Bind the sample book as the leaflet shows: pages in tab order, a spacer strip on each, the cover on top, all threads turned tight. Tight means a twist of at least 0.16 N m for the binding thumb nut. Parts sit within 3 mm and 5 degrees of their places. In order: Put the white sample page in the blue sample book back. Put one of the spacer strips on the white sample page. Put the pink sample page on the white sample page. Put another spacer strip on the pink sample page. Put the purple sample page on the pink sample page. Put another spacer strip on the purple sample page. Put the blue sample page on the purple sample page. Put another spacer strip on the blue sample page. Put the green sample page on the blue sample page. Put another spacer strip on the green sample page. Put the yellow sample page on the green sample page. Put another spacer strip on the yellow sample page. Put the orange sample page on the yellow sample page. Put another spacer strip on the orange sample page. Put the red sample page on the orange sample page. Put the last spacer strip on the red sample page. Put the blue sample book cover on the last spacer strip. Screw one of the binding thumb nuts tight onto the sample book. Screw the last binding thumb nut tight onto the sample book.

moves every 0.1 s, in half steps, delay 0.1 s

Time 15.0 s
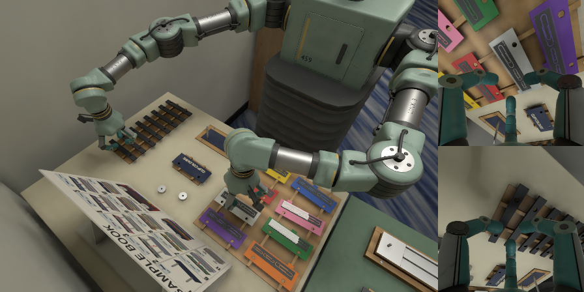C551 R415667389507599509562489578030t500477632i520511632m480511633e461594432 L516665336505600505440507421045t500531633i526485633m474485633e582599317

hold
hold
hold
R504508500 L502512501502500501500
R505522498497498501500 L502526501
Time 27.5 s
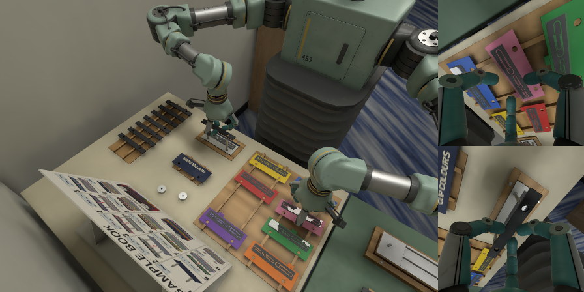C551 R500660398504600505562493579020t500481633i514510632m486510631e456592450 L563672328504600506446507416044t500531632i526485633m474485632e628603304

R499506497499500502500 L501520503t500490500i490506500m510505500
R500506500 Li490506500m510505500
R499506502 Lt500488500i489506500m510506500
R501508503 Lt500502500i494505499m500501499
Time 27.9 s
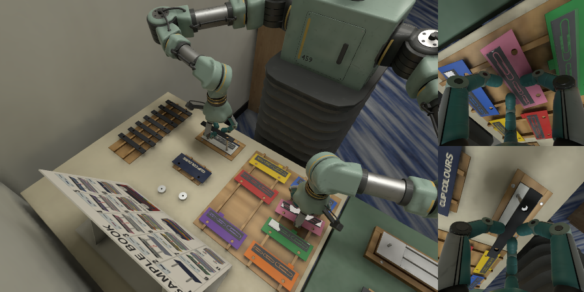C551 R500662397503600505562494578020t500481633i514510632m486510631e457593450 L563675328503600506446507416030t500524633i519488634m481488633e628606305

R502508501 Lt500500498i498503497m502503497
R502508501 Lt500499497i497504495m503504496
R502508501 Li498503496
R501506503 Lt500495498i496504497m505504498
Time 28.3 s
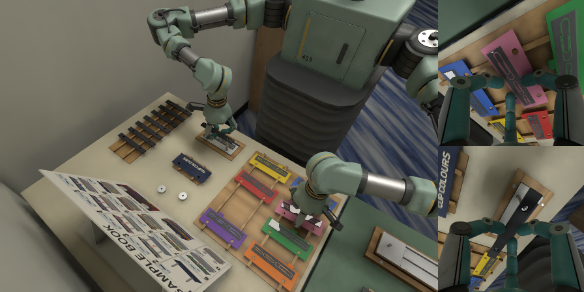C551 R500663397503600505562494578020t500481633i514510632m486510631e457594450 L563675328504600506446507416028t500526632i516489632m483489632e628606305

R501504503 Lt500495499
hold
hold
hold
R500510500499500502500
